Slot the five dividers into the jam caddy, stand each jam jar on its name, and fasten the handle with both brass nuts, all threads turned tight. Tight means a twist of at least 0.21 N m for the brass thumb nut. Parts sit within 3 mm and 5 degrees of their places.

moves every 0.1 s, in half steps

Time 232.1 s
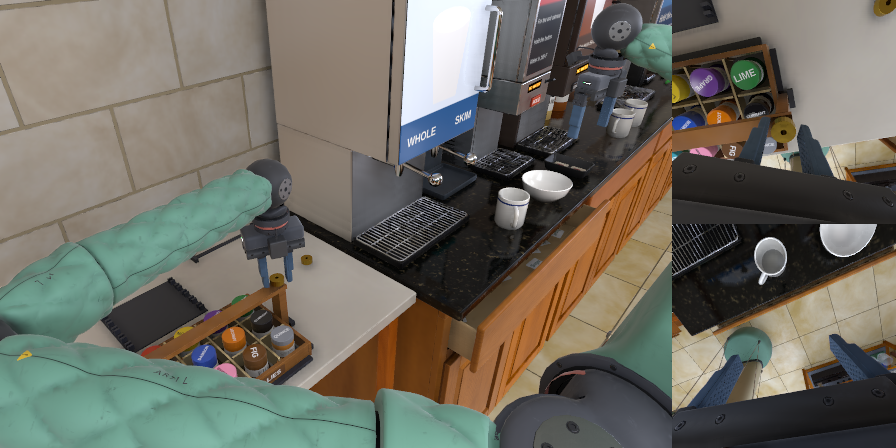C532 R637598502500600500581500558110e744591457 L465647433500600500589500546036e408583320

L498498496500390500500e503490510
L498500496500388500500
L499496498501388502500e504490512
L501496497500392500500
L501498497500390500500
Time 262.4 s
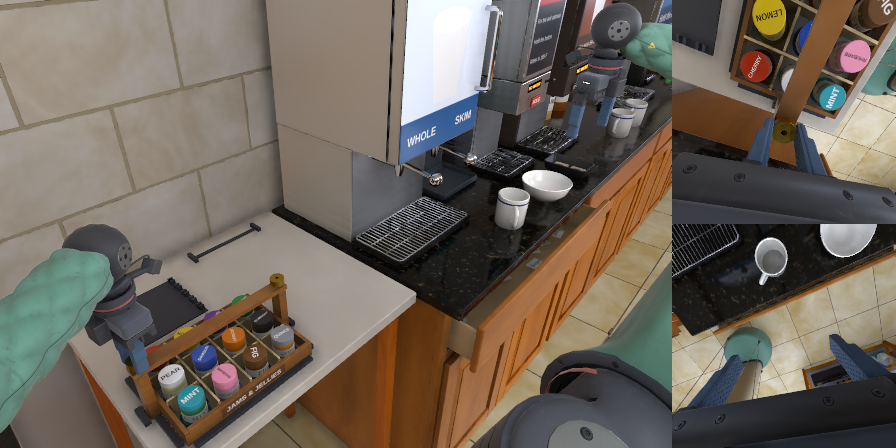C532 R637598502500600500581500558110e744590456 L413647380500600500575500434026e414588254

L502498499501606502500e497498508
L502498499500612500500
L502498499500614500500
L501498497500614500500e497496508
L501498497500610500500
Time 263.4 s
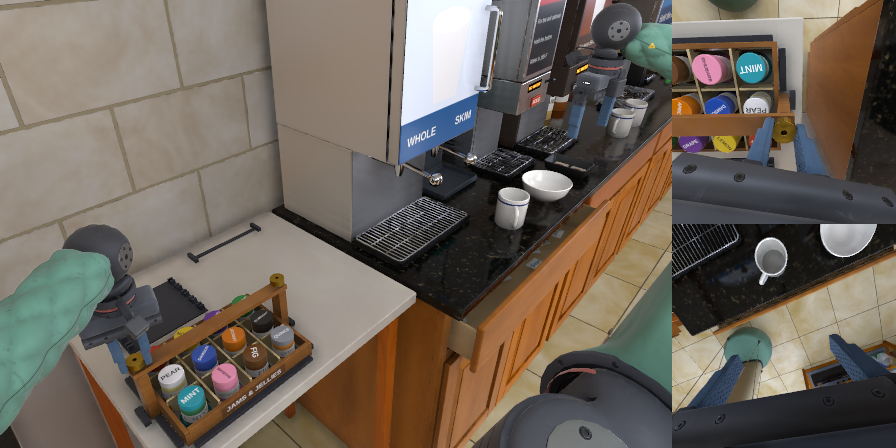C532 R637598502500600500581500558110e744590456 L413647380500600500410500457026e414588254

L501498497500610500500e497496508
L501498497500614500500
L501498497500612500500
L501498497500612500500
L501498497500612500500e496496511
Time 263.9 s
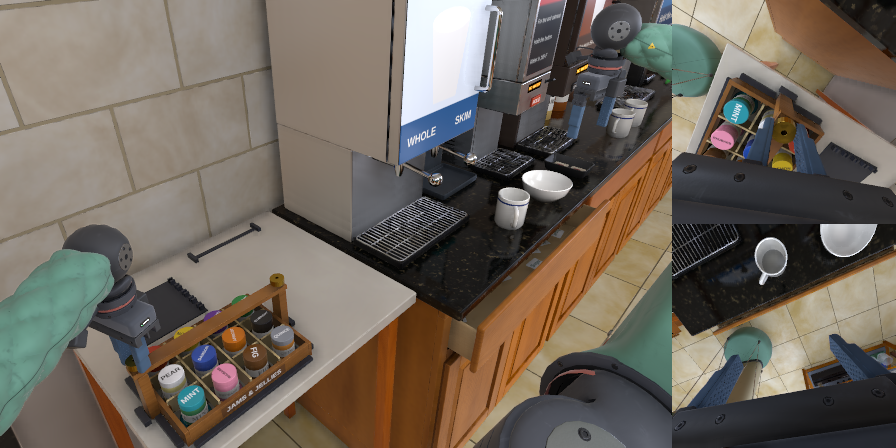C532 R637598502500600500581500558110e744591457 L413647380500600500415500552026e414589254

L501498497500610500500
L501498497500612500500
L499498498500612500500
L499498498500610500500e496496511
L499498498501614502500
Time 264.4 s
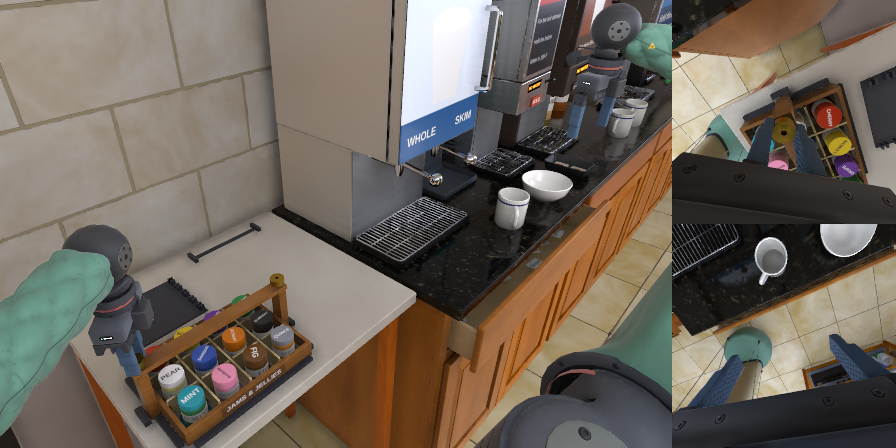C532 R637598502500600500581500558110e744590457 L413647380500600500497500600026e414589254

L499498498501612502500
L499498498501612502500e497498508
L499498498501614502500
L499496498501612502500
L499496498501612502500e497500508
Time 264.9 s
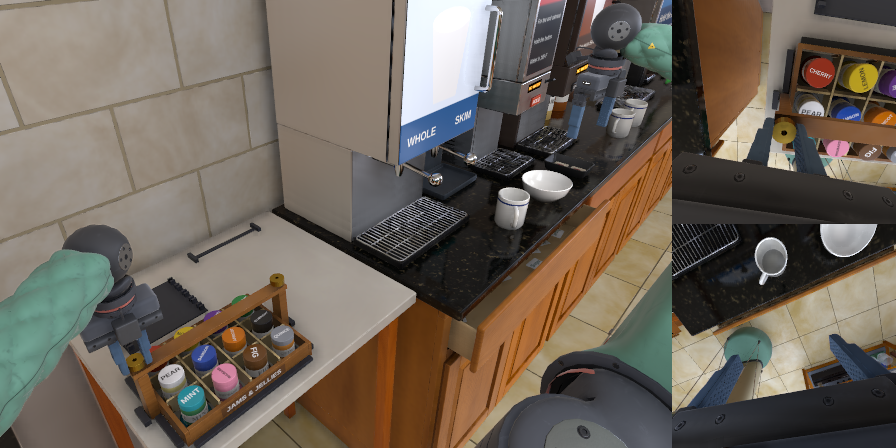C532 R637598502500600500581500558110e744590456 L413647380500600500583500556026e414589254

L499496498501602502500
L499496498501566502500
L500496500501528502500
hold
hold
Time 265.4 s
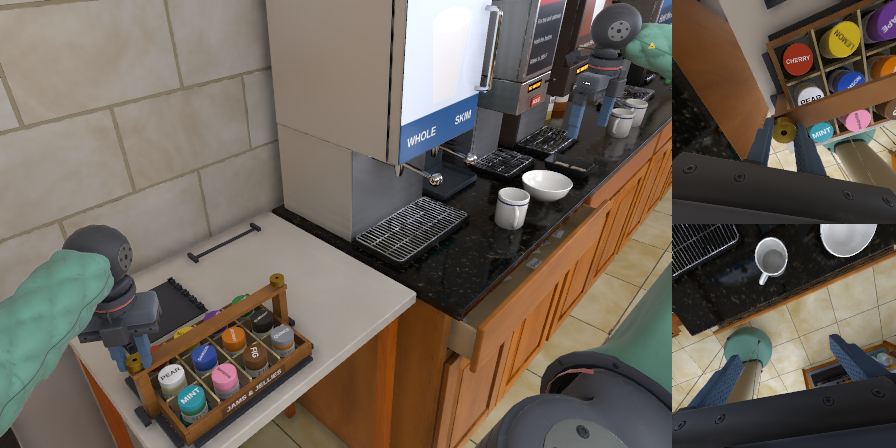C532 R637598502500600500581500558110e744590456 L413647380500600500598500519026e414589254

L499496498501486502510
L499496498501466502500
L499496498501434502500e498492505
L501498497500406500500
L502496499500392500500
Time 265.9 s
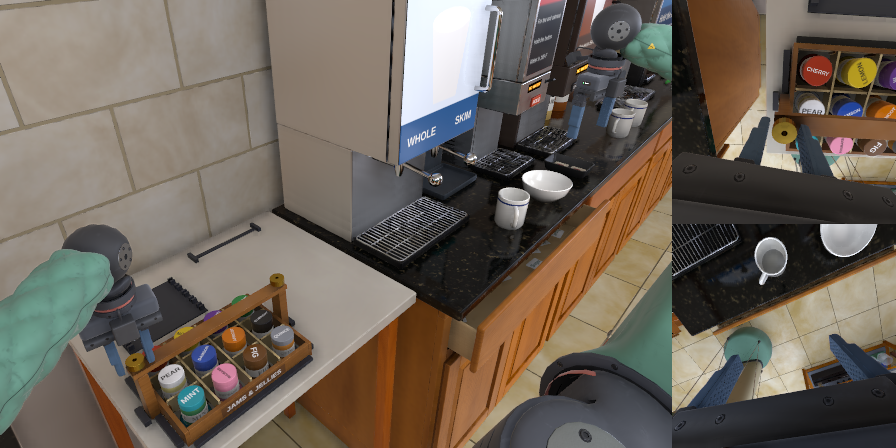C532 R637598502500600500581500558110e744591457 L413647380500600500576500566036e414589254

L502498499500390500500
L501498497500388500500e497492508
L501498497500386500500
L501496497501390502500
L501500497500388500500
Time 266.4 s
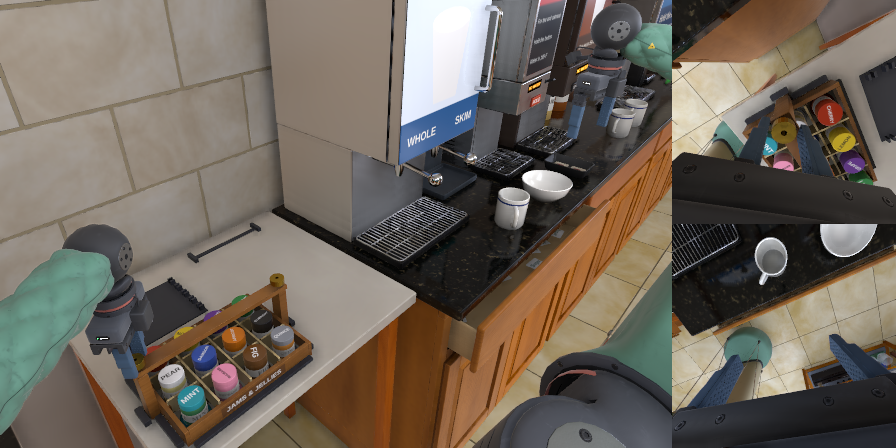C532 R637598502500600500581500558110e744591457 L413647380500600500486500599036e414589254

L501498497500388500500e496498511
L499498498500390500500
L502496499500390500500
L502498499500388500500e496494511
L501498497500390500500
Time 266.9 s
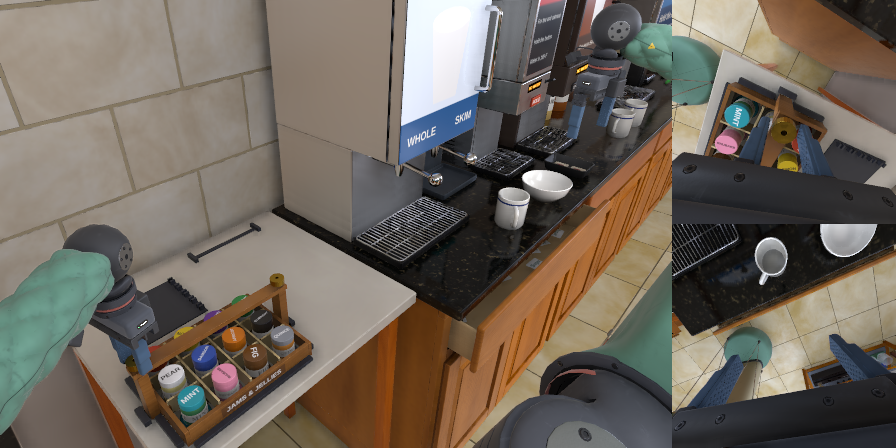C532 R637598502500600500581500558110e744591457 L413647380500600500410500543036e414589254

L501496497500386500500
L501498497500386500500
L501498497500388500500e497492508
L501498497500388500500
L502496499500388500500
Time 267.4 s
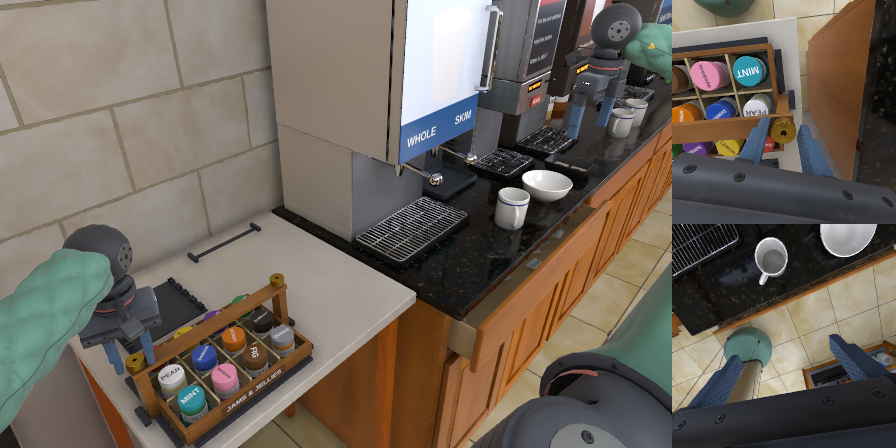C532 R637598502500600500581500558110e744591457 L413647380500600500415500447036e414588254

L502498499500390500500
L499498498502388499500
L501498497503386501500e498494510
L501498497500390500500
L501496497500390500500
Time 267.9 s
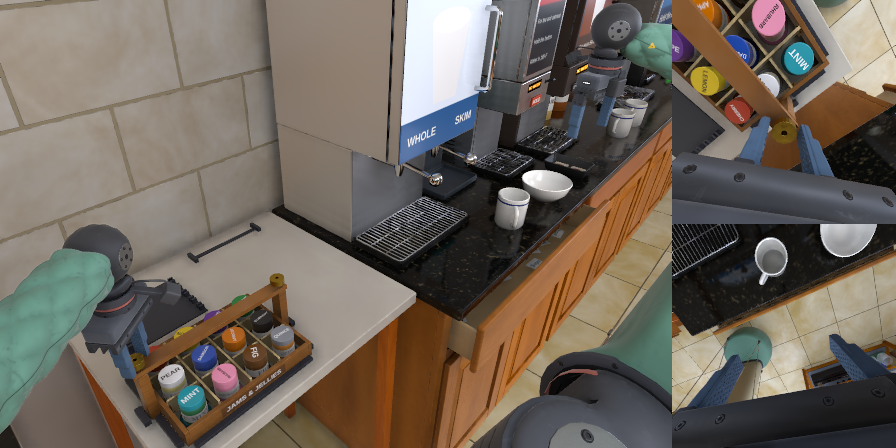C532 R637598502500600500581500558110e744590456 L413647380500600500498500400036e414588254

L501498497500388500500
L501498497500388500500e497494508
L499498498500388500500
L499496498500388500500
L502498499500396500500
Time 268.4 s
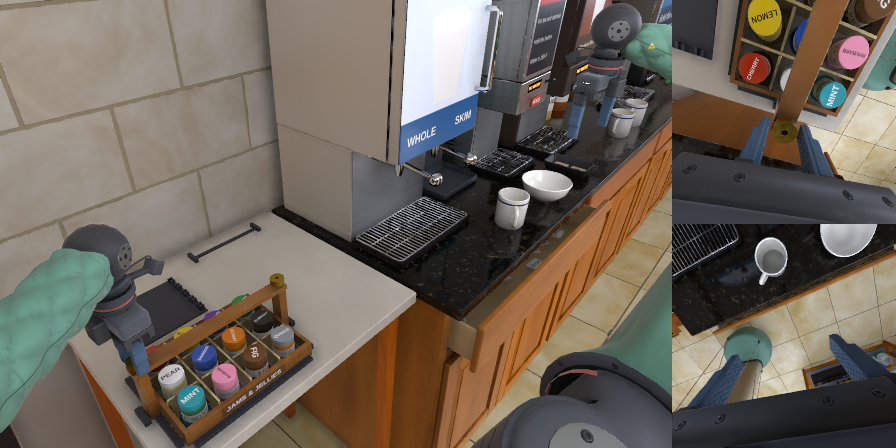C532 R637598502500600500581500558110e744591457 L413647380500600500583500444036e414588254

L502498499500434500500
hold
hold
hold
L501496497501514502464
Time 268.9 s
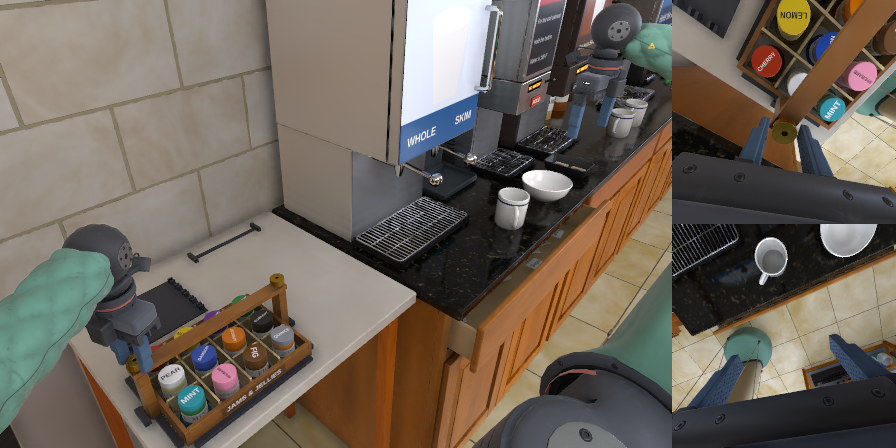C532 R637598502500600500581500558110e744591457 L413647381500600500592500461036e414588254

L501496497501532502500e498490505
L501498497500564500500
L501498497500592500500
L501498497500608500500
L501498497500612500500e497496508
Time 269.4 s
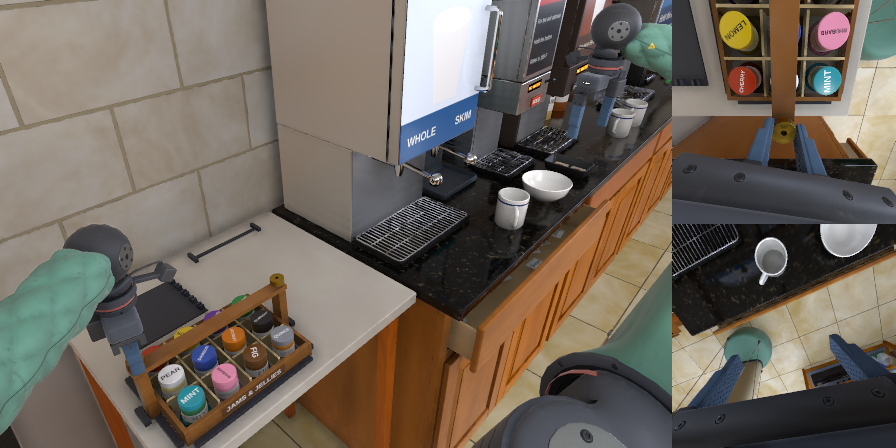C532 R637598502500600500581500558110e744591457 L413647380500600500545500410026e414588254

L501498497500612500500
L501498497500612500500
L501498497500612500500
L501498497500612500500e496498511
L501498497500612500500
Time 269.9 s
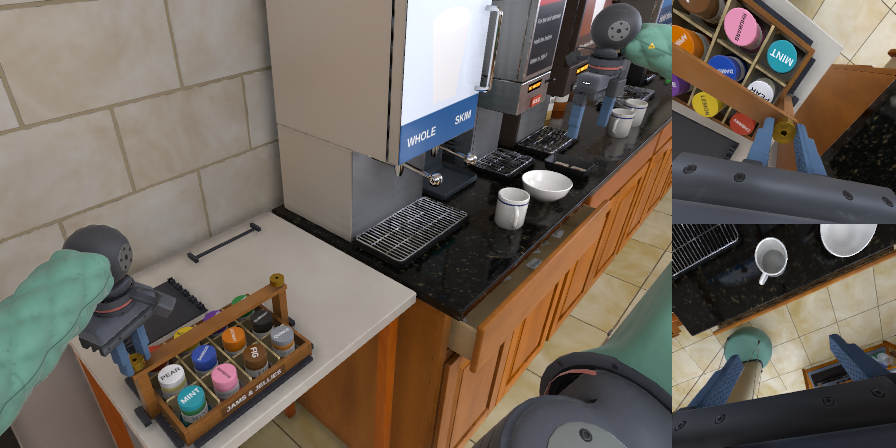C532 R637598502500600500581500558110e744591457 L413647380500600500450500414026e414589253

L501498497500612500500
L501498497500612500500e496500511
L501498497500614500500
L501498497500612500500
L501498497500614500500e496498511
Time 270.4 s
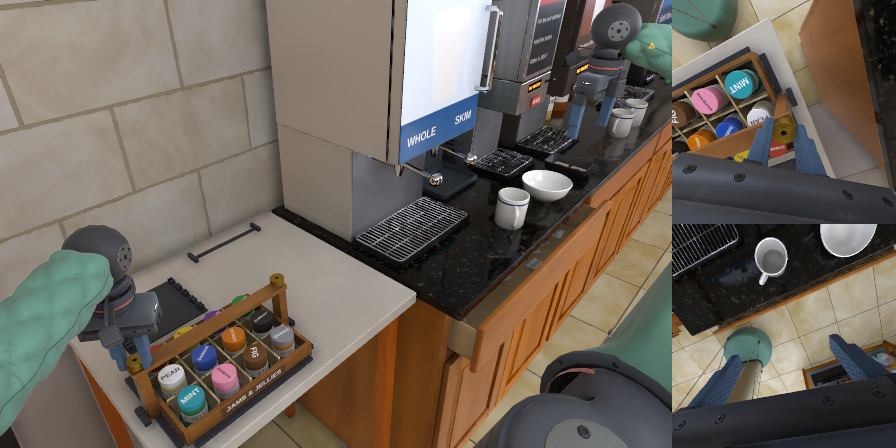C532 R637598502500600500581500558110e744590456 L413647380500600500400500495026e414589253

L501498497500610500500
L502498499501612502500
L502498499501614502500e497496508
L502498499501612502500
L501496497501610502500
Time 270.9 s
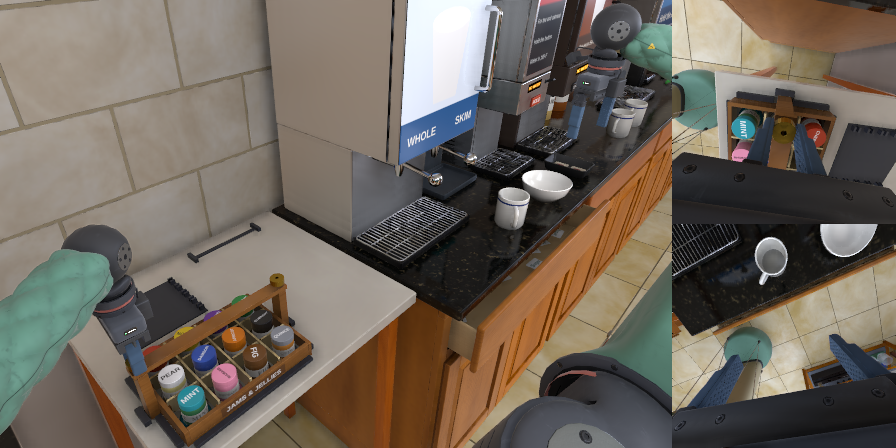C532 R637598502500600500581500558110e744591457 L413647380500600500442500581026e414589254

L501496497501610502500
L501496497501612502500e497496508
L501496497501612502500
L502496499501612502500
L501496497500614500500e496498511
